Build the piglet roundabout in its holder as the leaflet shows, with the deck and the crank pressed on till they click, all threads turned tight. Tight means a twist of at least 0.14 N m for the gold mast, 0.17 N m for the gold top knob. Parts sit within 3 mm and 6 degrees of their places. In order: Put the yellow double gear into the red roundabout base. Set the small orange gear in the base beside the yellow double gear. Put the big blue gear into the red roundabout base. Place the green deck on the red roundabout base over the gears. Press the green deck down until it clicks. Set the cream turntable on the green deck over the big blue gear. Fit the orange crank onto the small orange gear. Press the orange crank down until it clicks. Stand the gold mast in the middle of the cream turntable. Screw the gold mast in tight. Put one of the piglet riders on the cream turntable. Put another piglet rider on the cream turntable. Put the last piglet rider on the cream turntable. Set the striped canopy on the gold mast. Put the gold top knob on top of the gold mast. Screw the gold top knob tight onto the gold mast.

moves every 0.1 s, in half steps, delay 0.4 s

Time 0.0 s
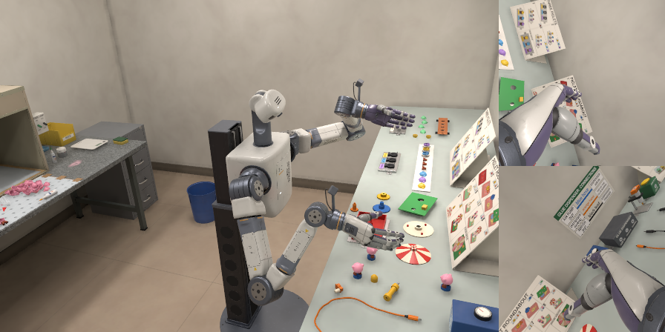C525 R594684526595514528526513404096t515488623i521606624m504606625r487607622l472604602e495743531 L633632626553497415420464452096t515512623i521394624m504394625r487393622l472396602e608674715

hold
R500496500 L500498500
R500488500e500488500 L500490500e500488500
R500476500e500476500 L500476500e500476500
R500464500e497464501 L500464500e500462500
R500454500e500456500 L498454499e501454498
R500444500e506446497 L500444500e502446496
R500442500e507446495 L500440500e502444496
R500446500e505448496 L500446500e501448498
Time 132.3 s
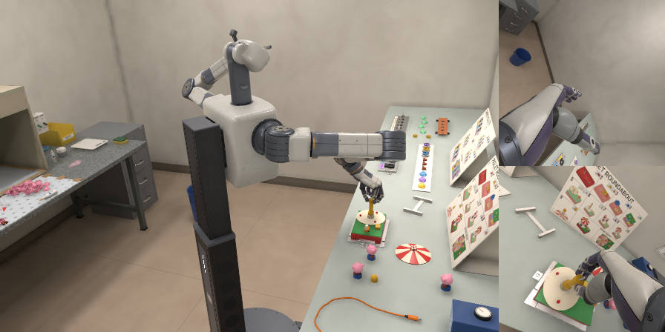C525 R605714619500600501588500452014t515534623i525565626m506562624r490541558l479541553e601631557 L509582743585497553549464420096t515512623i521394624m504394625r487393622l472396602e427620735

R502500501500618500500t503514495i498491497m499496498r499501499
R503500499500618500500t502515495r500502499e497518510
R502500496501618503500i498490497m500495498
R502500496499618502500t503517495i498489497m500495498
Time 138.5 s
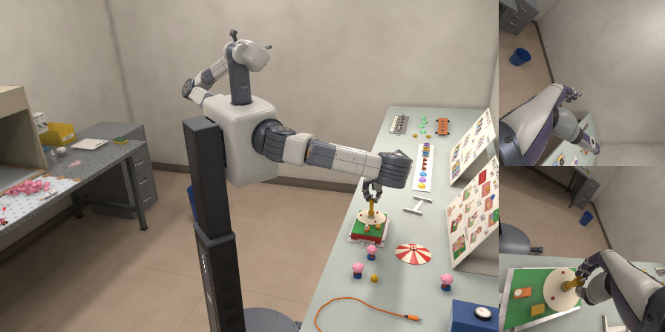C525 R607715620500600500449500586014t510533623i524561625m506561625r490542556l478541551e595639530 L509582743585497553549464420096t515512623i521394624m504394625r487393622l472396602e427620735

R501504498500524500500t515520493
R501504498500514500500t508510498i498495499m500494498
Rt501500500i499500500m500499500
Rt501498500i500502500m500502500
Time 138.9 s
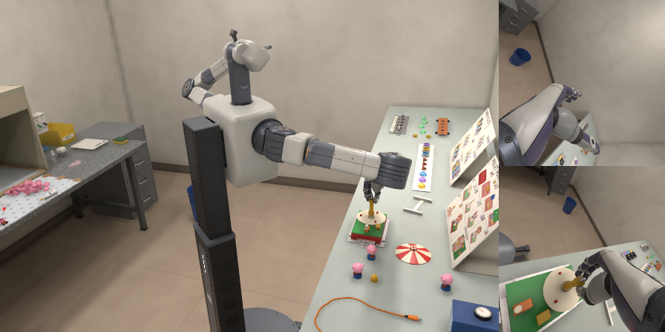C525 R607715619500600500473500596013t509533623i524561625m505561625r490543556l478542551e593637525 L509582743585497553549464420096t515512623i521394624m504394625r487393622l472396602e427620735

Rt501496500i500504500m500505500
Rt503491501i500509500m500510500r500499502l500499501
Rt505490501i500510500m501510500r500496504l501497503
Rt504494501i500505500m501505500r500499505l501498505
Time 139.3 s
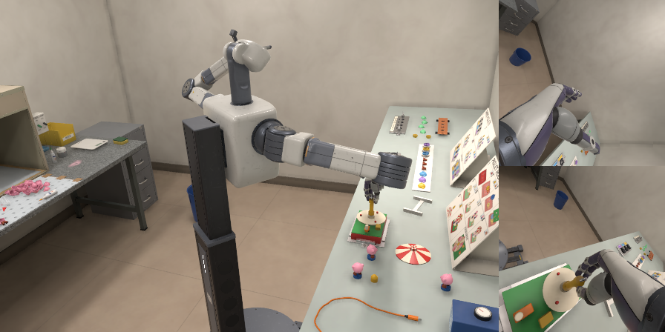C525 R607715619500600501480499598015t508532623i524563625m505561625r490543556l478542551e592636524 L509582743585497553549464420096t515512623i521394624m504394625r487393622l472396602e427620735

Rt503498500r500499503
Rt502500500i499499500r500501504l500500502
Rr500500503l500500502
Rr500501503
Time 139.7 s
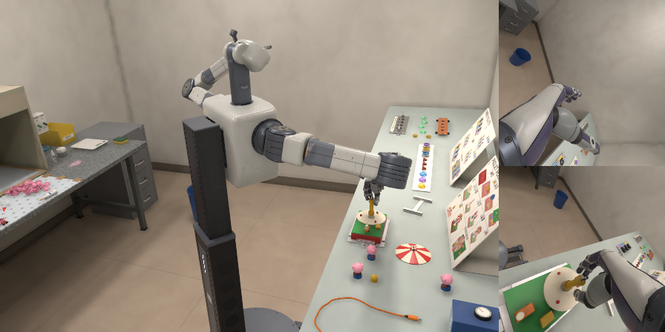C525 R607715619500600500481500598034t512523624i524572625m506572625r490541559l479539553e592636524 L509582743585497553549464420096t515512623i521394624m504394625r487393622l472396602e427620735

Rr500500502l500500502
hold
R500498500r500499501l500500502
R500486500r500499501
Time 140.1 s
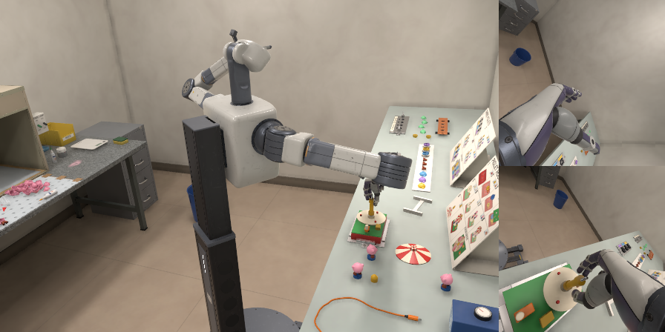C525 R607715619500600500481500598034t514522624i523572625m506572625r490541563l478539557e592636524 L509582743585497553549464420096t515512623i521394624m504394625r487393622l472396602e427620735

R500470500r500499501
R500454500
R498450499
R498454499
R500464500
R500478500
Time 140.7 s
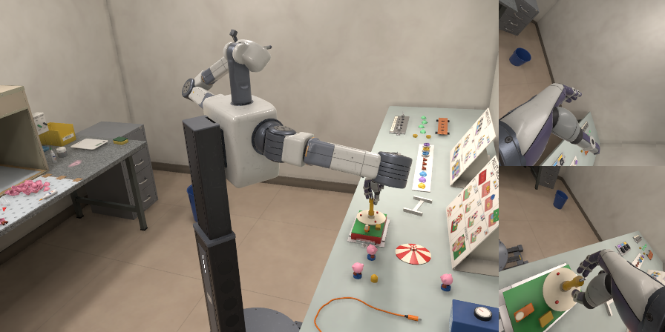C525 R607713619500600500481500598034t515522624i523572625m506572625r490540565l478539559e592635523 L509582743585497553549464420096t515512623i521394624m504394625r487393622l472396602e427620735

hold
hold
hold
Rt500499501i500501501m500499500
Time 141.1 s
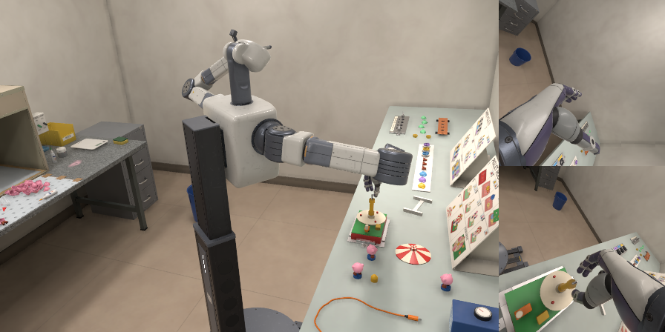C525 R607704619500600500481500598034t515522624i523572625m506572625r490540566l478539559e592631521 L509582743585497553549464420096t515512623i521394624m504394625r487393622l472396602e427620735

Rt500492502i499510502m499490494
Rt500480502i496522502m499476477
Rt501472499i494528498m500476462
Rt501475497i494522496m501486463
Ri495512497m501495478
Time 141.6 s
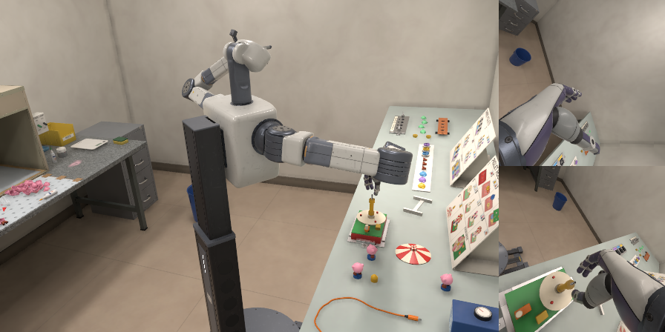C525 R607703619500600500481500598035t514522625i523573626m506571625r490540566l478539559e592631521 L509582743585497553549464420096t515512623i521394624m504394625r487393622l472396602e427620735

Rt500493498m501498490
Rm500499494
hold
R496502491500492500500t500516501i500489501
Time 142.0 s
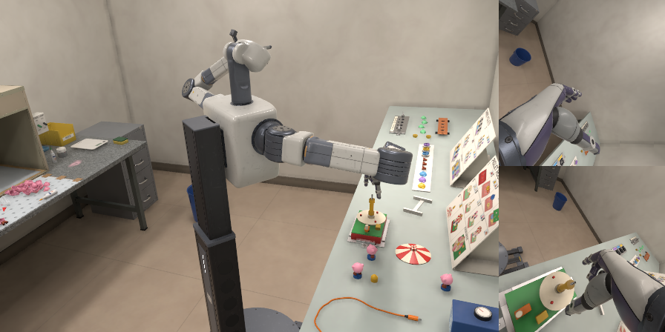C525 R607703619500600500481500598067t515492624i517604625m506545583r490540566l478539559e592631521 L509582743585497553549464420096t515512623i521394624m504394625r487393622l472396602e427620735

R489504474500478500500i500488501m500500499
R481510450500458500500t500514500i500487500
R472514429500440500500t500512500i500488500
R464518413500428500500t500508500i500489500
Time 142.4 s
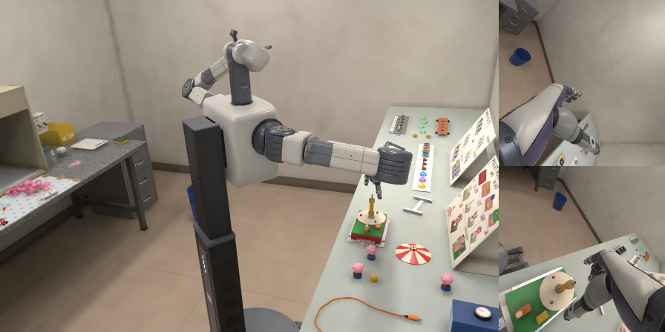C525 R607703619500600500481500598070t515489623i515604624m506543575r490540566l478539559e592631521 L509582743585497553549464420096t515512623i521394624m504394625r487393622l472396602e427620735

R461518407500422500500t500507500i500494500
R460518404499420502500t500504500i500497500e488500480
R462518405499418502500t500513499i501488499m500500498r500500498l501500498
R462518405497420501500t500503500i500495500m500500499r499500500l501500500
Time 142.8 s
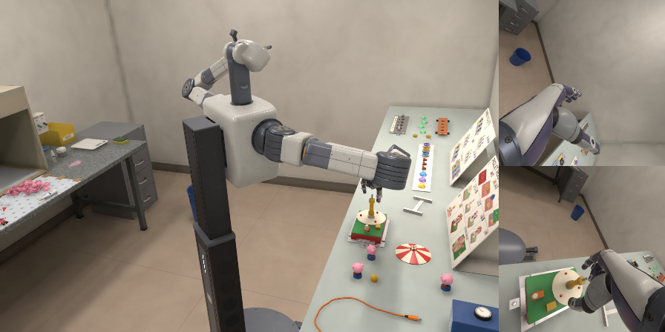C525 R603705609500600500453500589041t515509624i515585625m506543574r490540566l478539559e590633517 L509582743585497553549464420096t515512623i521394624m504394625r487393622l472396602e427620735

R461518407498420499500t500497500i500502500m500500501r500500501
R460518404498420499500m500500501l500500501
R460518404497420501500
R460518404497420501500
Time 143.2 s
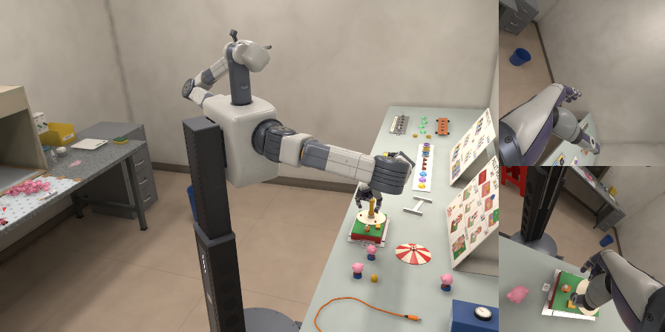C525 R595708592500600501416500554025t515519624i516575625m506543573r490540565l479539558e587633512 L509582743585497553549464420096t515512623i521394624m504394625r487393622l472396602e427620735

R462520405497420501500
R462520405498420499500
R460518404498420499500e476488469
R462520405498420499500
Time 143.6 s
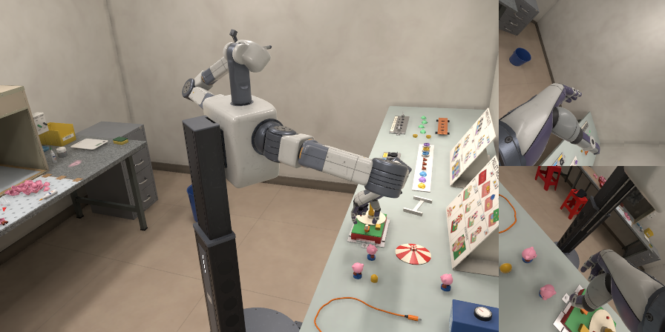C525 R588712574500600501400500506033t515514624i515580625m506543574r490540566l479539559e584633508 L509582743585497553549464420096t515512623i521394624m504394625r487393622l472396602e427620735

R462522408498422499500
R471528426498438499500
R481532454498462499500
R493530483498482499500
